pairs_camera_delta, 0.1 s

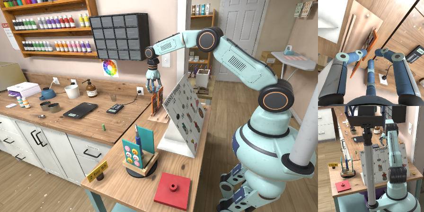R -37 -107 1029, 1 87 50, -93 -18 32, 23, tips 0 -20 146, 17 10 146, -17 10 147. Base. Camera 603, -5 -87 -49

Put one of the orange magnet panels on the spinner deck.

position x=+0 y=+0 z=+2 rotation rx=+0.0 ry=+0.4 rz=+0.2 grip=+1 thumb thumb_x=+0 thumb_y=+0 thumb_z=+0 index index_x=-1 index_y=+0 index_z=+0 middle middle_x=-1 middle_y=+0 middle_z=+0
